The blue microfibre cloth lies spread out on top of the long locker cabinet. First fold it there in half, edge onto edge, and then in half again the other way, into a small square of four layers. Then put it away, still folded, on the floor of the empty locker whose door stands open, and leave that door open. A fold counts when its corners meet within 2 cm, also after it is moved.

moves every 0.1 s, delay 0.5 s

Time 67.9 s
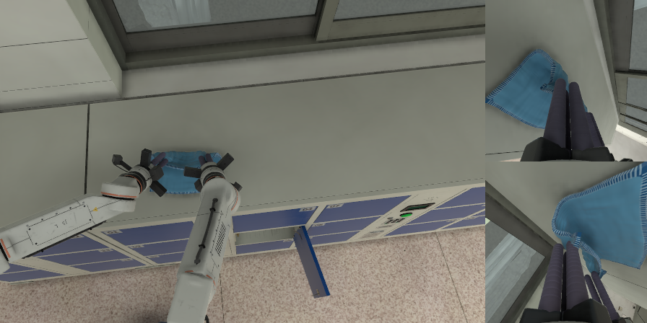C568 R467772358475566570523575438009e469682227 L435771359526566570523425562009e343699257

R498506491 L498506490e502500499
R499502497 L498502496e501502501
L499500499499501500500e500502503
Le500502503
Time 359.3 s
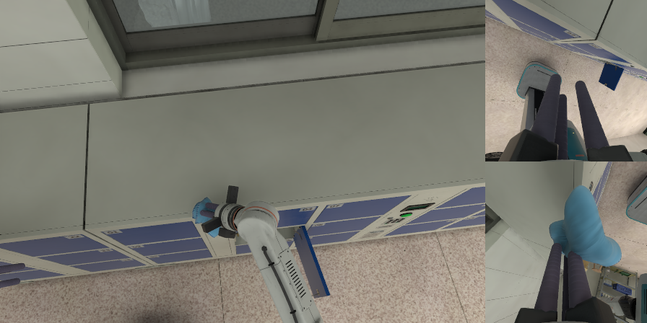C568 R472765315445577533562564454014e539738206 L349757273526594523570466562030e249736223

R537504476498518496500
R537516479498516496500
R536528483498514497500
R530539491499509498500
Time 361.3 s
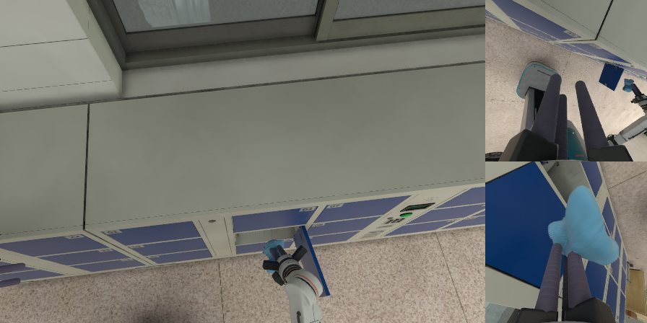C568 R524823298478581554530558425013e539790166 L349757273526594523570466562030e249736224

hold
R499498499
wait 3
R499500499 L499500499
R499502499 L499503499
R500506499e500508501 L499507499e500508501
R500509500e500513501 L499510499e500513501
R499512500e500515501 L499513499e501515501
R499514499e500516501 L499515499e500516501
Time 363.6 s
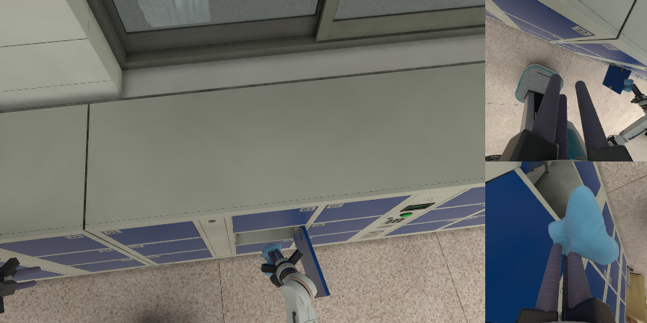C568 R524844297478581554530558425013e539810166 L349779273526594523570466562030e249757223

R500518499e500518500 L499518499e500519501
R499517499e500517500 L500518499e500518501
R499516499e501517500 L500516499e500517500
R500518499e501519501 L499518499e500520500
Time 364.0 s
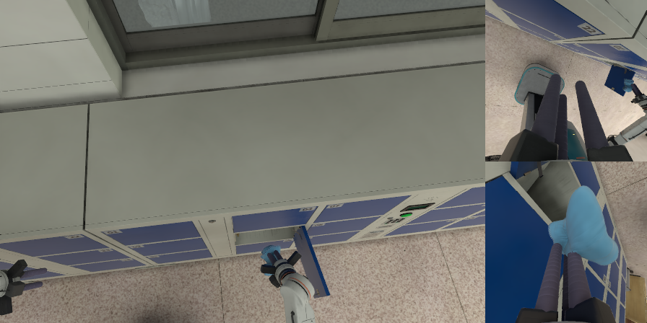C568 R524853298478581554530558425013e539819166 L349788273526594523570466562030e249766223

R500520499e500521501 L499521499e500522500
R500519500e500520501 L499521499e500521501
R499518500e500518500 L499519499e500520500
R499518499e500519500 L499518499e500520500
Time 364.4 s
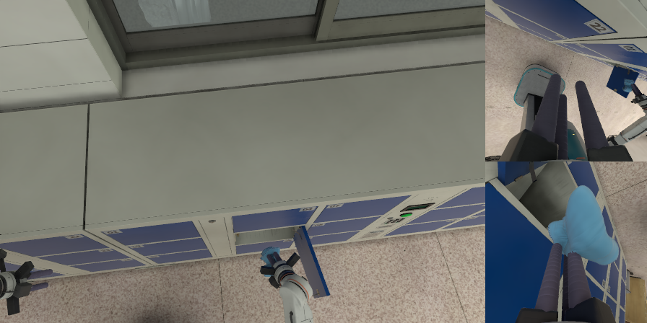C568 R524862297478581554530558425013e539828166 L349796273526594523570466562030e249774224

R500518499e500520500 L499518499e500520501
R500517500e500518500 L500518499e500519501
R499517499e501517500 L500518499e500518500
R499519499e500519500 L499520499e500520500
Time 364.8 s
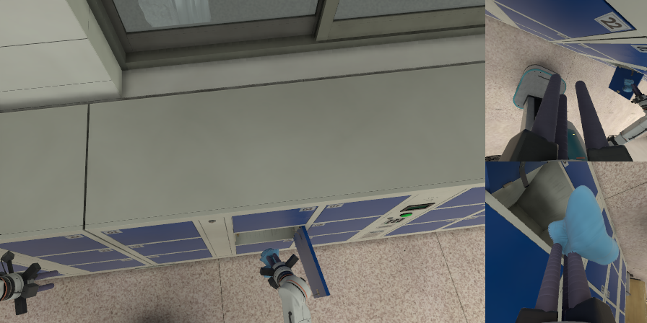C568 R524871297478581554530558425013e539837166 L349805273526594523570466562030e249783224

R500517499e500519501 L499518499e500519500
R500517500e500518500 L499518500e500519500
R500518499e501518500 L499518499e500519501
R500519499e500519500 L499519499e500520501
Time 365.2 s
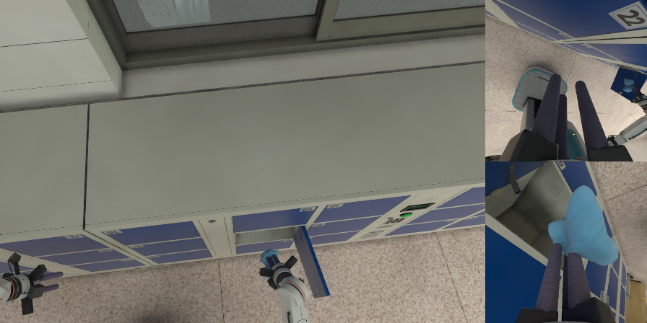C568 R524879298478581554530558425013e539845166 L349814273526594523570466562030e249792224

R499517500e500519500 L500518499e500519501
R499517500e500518501 L500518499e500518500
R500516499e501517500 L499517499e500518500
R500517499e501518500 L499518499e500520500
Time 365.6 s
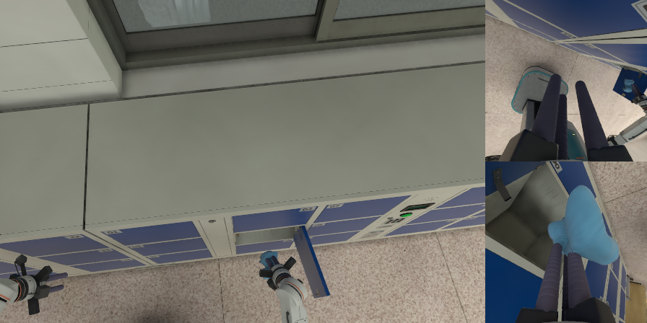C568 R524888297478581554530558425013e539854166 L348822273526594523570466562030e249800223

R499520500e500520500 L499520499e500521501
R499517500e500519500 L500518500e500519501
R500516499e500518500 L500517500e500518500
R500519499e500519500 L499519499e500520500
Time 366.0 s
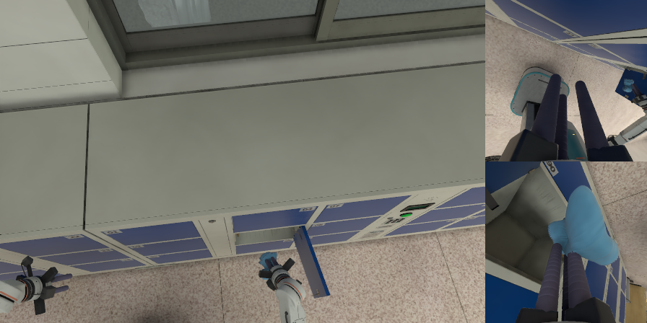C568 R524896298478581554530558425013e539862166 L349831273526594523570466562030e249809224

R500519500e500519500 L499520499e500520500
R500517500e500518500 L499518499e500519500
R500515499e500518500 L500515499e501518501
R499512499e501518501 L500513499e501517501
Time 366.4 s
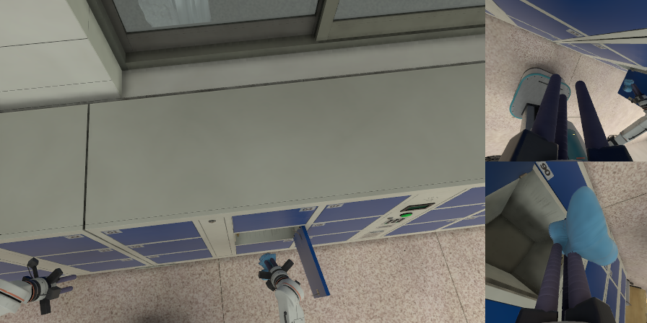C568 R524905298478581554530558425013e539871166 L349839273526594523570466562030e249818224

R499509500e501514501 L499510499e501514501
R500505500e500508501 L499506499e500509500
R500502499e500503500 L499503500
hold
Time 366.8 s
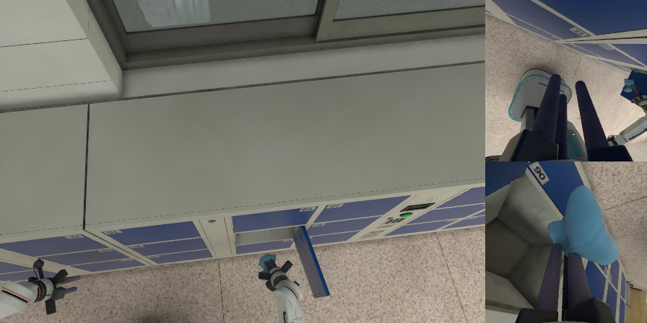C568 R524913298478581554530558425013e539879166 L348848273526594523570466562030e249826223

hold
hold
L500500499
R500499500
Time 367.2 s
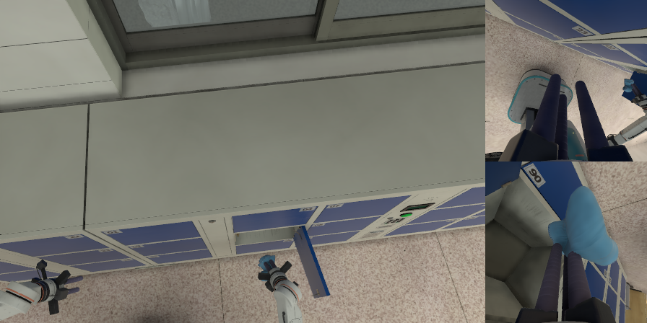C568 R524918297478581554530558425013e539886167 L348853273526594523570466562030e249832224

hold
R500499500
R499500509504501501500
R497502521508502502500
R494503532511502504500
R493504540515502505500e500505514
R494504542515503505500e500506516
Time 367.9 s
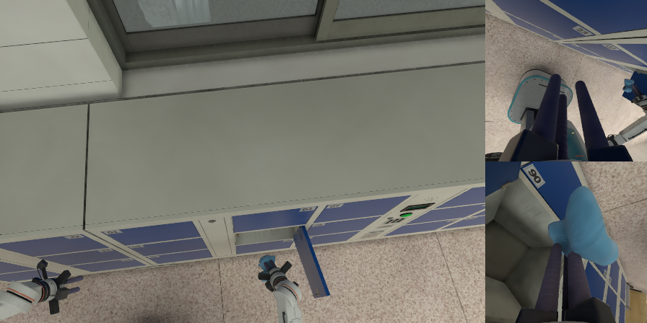C568 R524918297478581554530558425013e539886167 L349853273526594523570466562030e249832224

R494503539513503504500e501503518
R495501532510502503500e504493517
R497500519507501502500e503492511
R498499508
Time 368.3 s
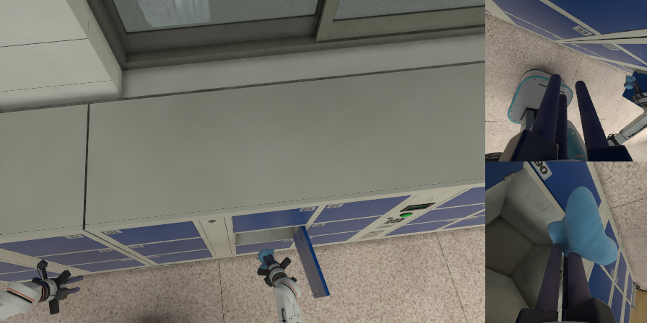C568 R522920306476575562527566430013e540885170 L349853273525594523570466562030e249832224

R499500504
R499499504501501501500
R499499504
R498499504501500500500
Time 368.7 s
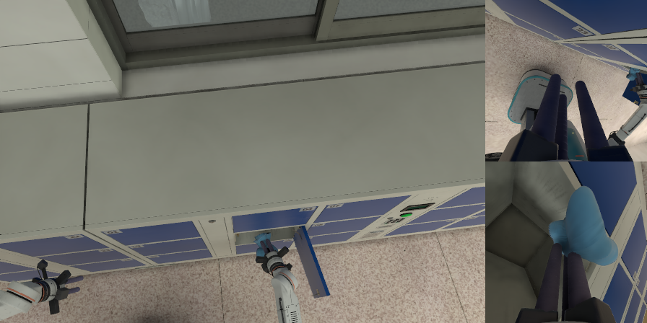C568 R520922323474561575521579442013e541884177 L349853273525594523570466562030e249832224

R498499504502500500500e502494504
R499500503
R500499504
R502498502e503486503
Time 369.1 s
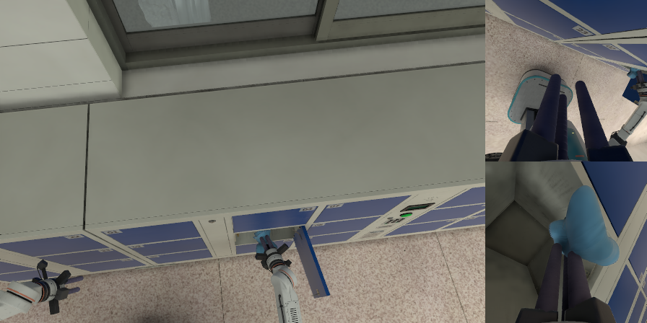C568 R520922326474558577519581445013e541883179 L349853273525594523570466562030e249832224

R505497498501501501500e506468502
R505497498e507455506
R501498502501500500500e506452513 L499500499
R495499508e502453521 Le500501500
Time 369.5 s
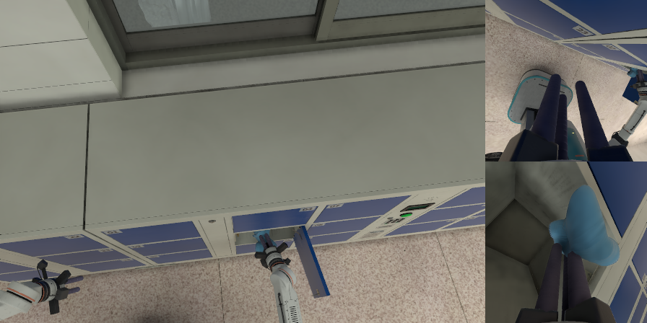C568 R519922328473557578519582446013e542881181 L349853273526594523570466562030e249832224

R492501509501500500500e500465521
R492502509e499474519
R496500506501501500500e498484514
R500499504e499492508
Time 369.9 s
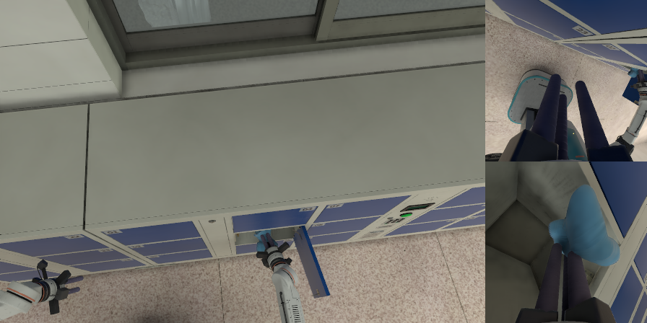C568 R521922329473556578518583447013e544869182 L349853273525594523570466562030e249832224

R500498504502500500500e499494507
R499499506
R497500512502501501500
R496500516
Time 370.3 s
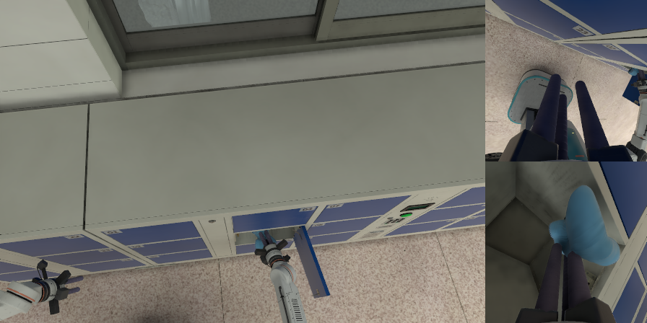C568 R519923332473555579519583448013e545854190 L348853273525594523570466562030e249832224

R497501516502500500500
R497500516502500500500
R497501518502501501500e496501520
R496500521502501501500e495502523
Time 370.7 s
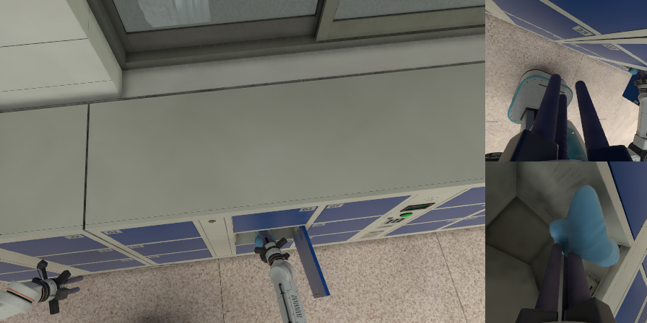C568 R518923335473554580518584449013e544851193 L349853273525594523570466562030e249832224

R495501523503500501500e495506522
R495502524
R495503528503501500500
R494504530503501500500
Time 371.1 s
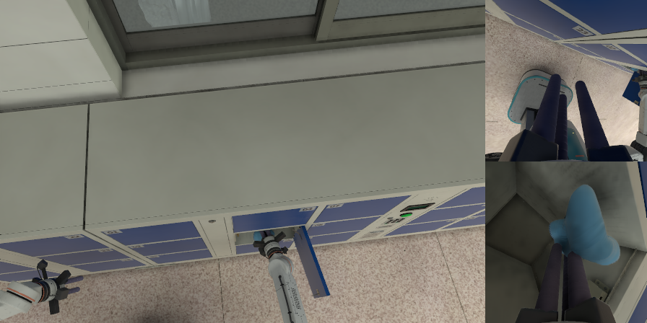C568 R517924342472552581517586451013e543851201 L349853273525594523570466562030e249832224

R496502519e493508518
Re497501508
hold
R500498499
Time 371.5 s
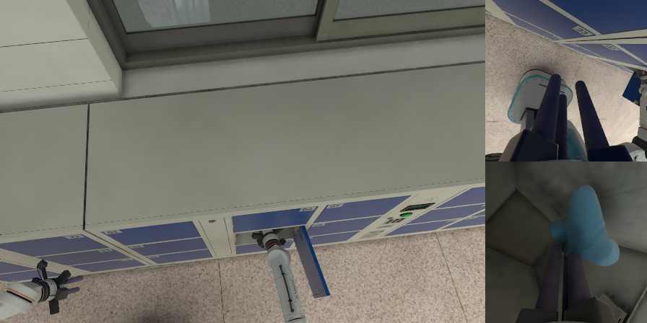C568 R515925352472549582516587454013e541852211 L349853273525594523570466562030e249832224

hold
hold
hold
R499511503498500500500
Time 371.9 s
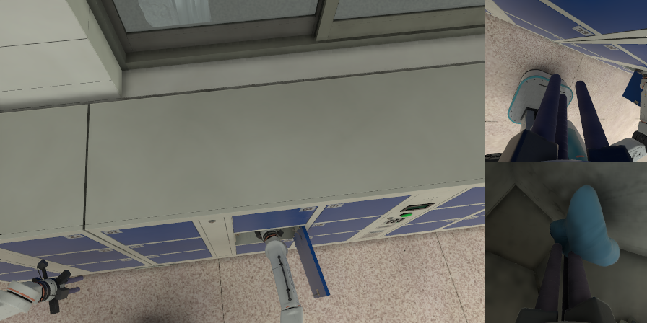C568 R513927361472547584515588456013e538856218 L348853273526594523570466562030e249832224

R499522506495500499500
R501524503495500498500
R504519497496501498500
R505516494496501499500
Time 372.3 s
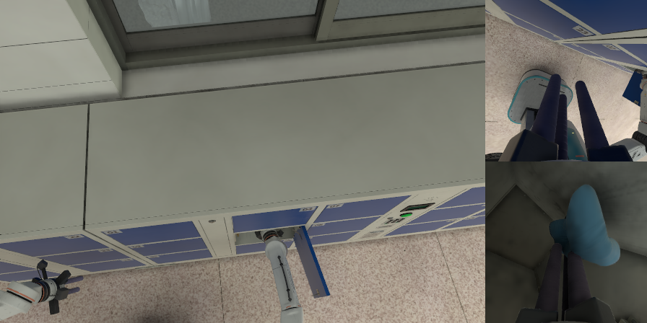C568 R513926361472547584516588456013e538856218 L348853273526594523570466562030e249832224

R505515494496500499500
R505513495497500499500
R504512495497500499500
hold
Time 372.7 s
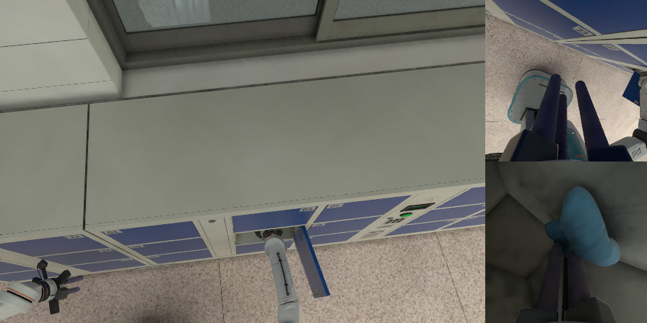C568 R514935362473552581517585451013e536857223 L348853273526594523570466562030e249832224

R501506497
R501506498
hold
hold
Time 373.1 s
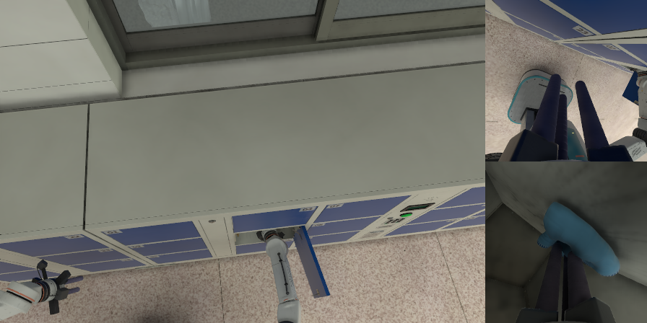C568 R516941360473556578518583447013e535857225 L348853273526594523570466562030e249832224

R501503498499501499510
R501500499499500499517
R500499500
R500499500499500500511
R500498501
R500499500499500500511
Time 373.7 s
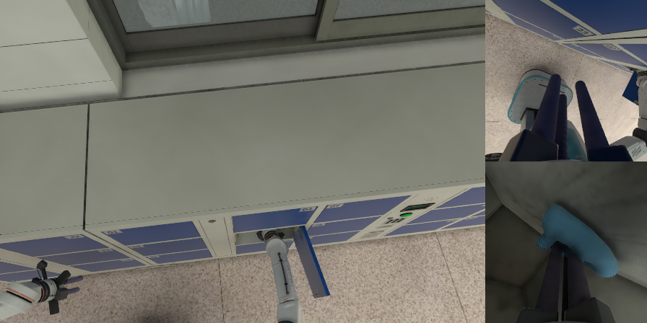C568 R516942360473557578518582446013e535857225 L348853273526594523570466562030e249832224

R499498501
R499497500500500500504
R499490499501500500500
R499481498503500501509
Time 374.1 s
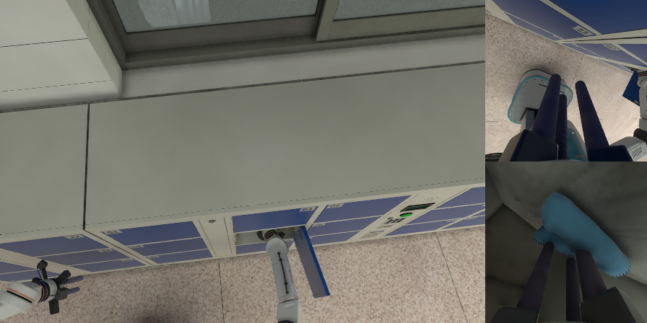C568 R516940360474557578519582446039e535856225 L348853273526594523570466562030e249832224

R500473495504500501500
R501469492505500502507
R500470492505500502500
R500476492504500501500
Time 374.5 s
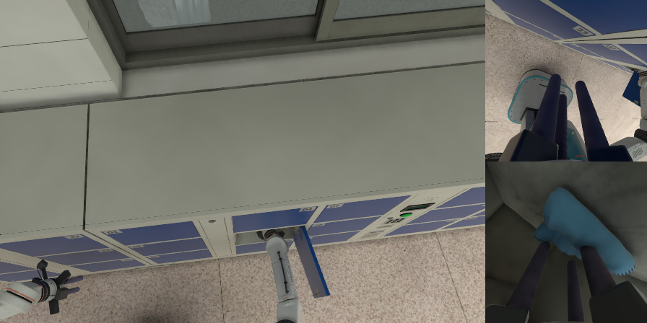C568 R516939361473557578519582446053e535855226 L348853273526594523570466562030e249832224

R500485495503500501500
R500494498
hold
hold
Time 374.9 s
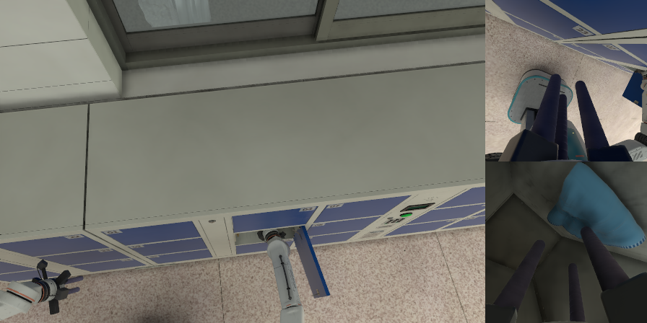C568 R516928358473552581517586451069e537852219 L348853273526594523570466562030e249832224

R500497489
R501496477501500500500
R503495468502501500500
R503496464502501501503
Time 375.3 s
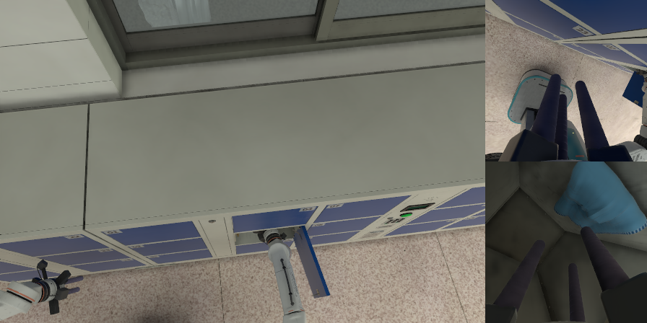C568 R516923357472549583516587454069e539851215 L348853273526594523570466562030e249832224

R500496468502500500503e508511465
R499498475502499499503
R499499478503499498500
R498497479503499498500
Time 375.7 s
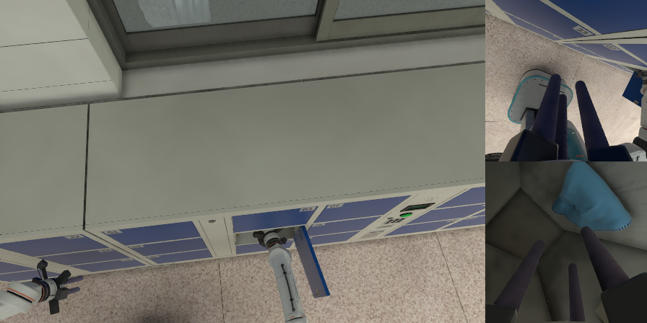C568 R517922350472548583516588455069e541851210 L349853273526594523570466562030e249832224

R496498479503498497500
R492502477506496493500
R489506476509495489503e499527470
R488505479510494487500
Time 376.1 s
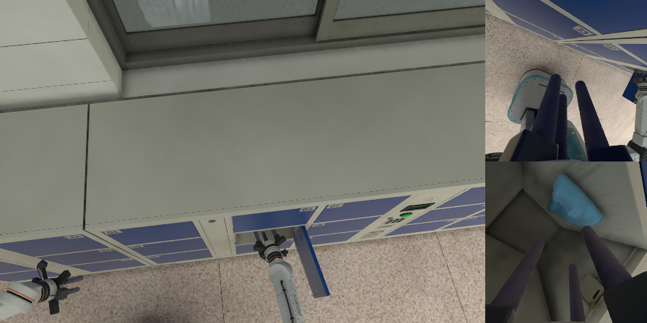C568 R517922338473545585516589458072e544854195 L348853273526594523570466562030e249832224

R486505481510493486500
R485505484509494487500
R485506487508496488500
R488505490506498490500
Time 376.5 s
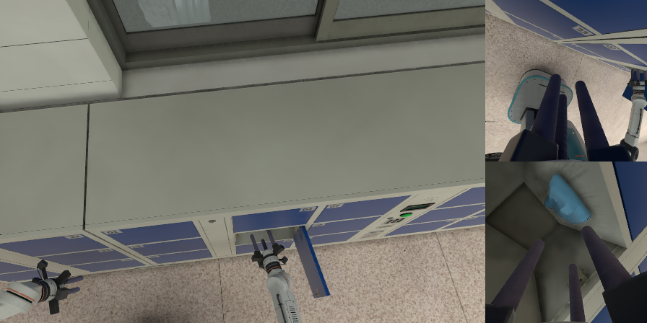C568 R515923329473541587525591466072e545864182 L349853273526594523570466562030e249832224

R490503493505498493500
R490503494504499494500
R491503495504500494500
R487505494504500491500
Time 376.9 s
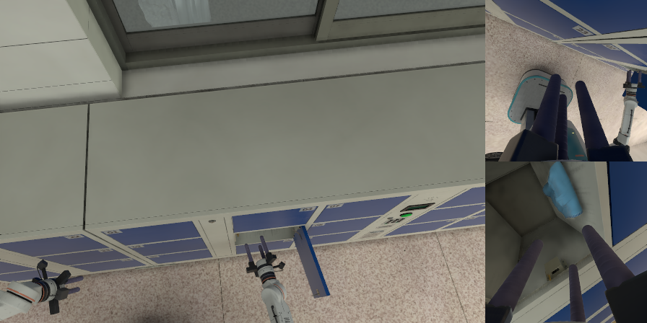C568 R509926321473534590545587481075e543873173 L349853273526594523570466562030e249832224

R485506493505501489500
R483508493506502488500
R483508493506502488500
R486507494505501490500
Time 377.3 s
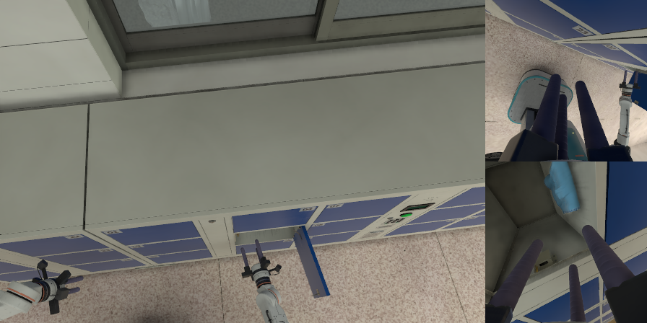C568 R505928318474530592555583488075e543871172 L349853273526594523570466562030e249832224

R492503496
hold
hold
R506499504504500494491
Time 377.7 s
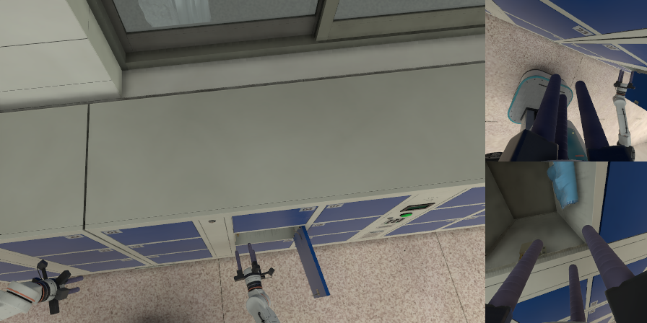C568 R499932316481526595568573493075e544866176 L348853273525594523570466562030e249832224

R510499508508500489480
R511500510510500487500
R511500511510499487492
R509500515509499487500
